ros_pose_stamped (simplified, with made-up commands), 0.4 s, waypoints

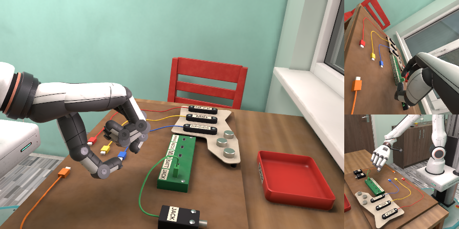R 551 -104 830, 55 4 -84, 49 80 36, 11, tips 24 44 155, 25 90 157, 9 62 105, -14 57 94, -30 55 85. Base. Camera 673 -515 1106, -12 91 -40, 99 15 6
pose: {position: {x: 0.5508, y: -0.1043, z: 0.8295}, orientation: {x: 0.300, y: 0.910, z: 0.108, w: 0.265}}
gripper: {position: 0.0109}
thumb: {thumb_x: 0.0243, thumb_y: 0.0436, thumb_z: 0.1546}
index: {index_x: 0.0248, index_y: 0.0898, index_z: 0.1569}
middle: {middle_x: 0.0093, middle_y: 0.0619, middle_z: 0.1052}
ring: {ring_x: -0.0138, ring_y: 0.0570, ring_z: 0.0936}
little: {little_x: -0.0301, little_y: 0.0552, little_z: 0.0849}
base: {forward: 0.0000, left: 0.0000, turn_left: 0.000}

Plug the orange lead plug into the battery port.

pose: {position: {x: 0.4983, y: -0.1199, z: 0.8317}, orientation: {x: 0.449, y: 0.877, z: 0.133, w: 0.109}}
gripper: {position: 0.0108}
thumb: {thumb_x: 0.0245, thumb_y: 0.0433, thumb_z: 0.1549}
index: {index_x: 0.0241, index_y: 0.0894, index_z: 0.1562}
middle: {middle_x: 0.0092, middle_y: 0.0620, middle_z: 0.1054}
ring: {ring_x: -0.0139, ring_y: 0.0578, ring_z: 0.0928}
little: {little_x: -0.0300, little_y: 0.0557, little_z: 0.0843}
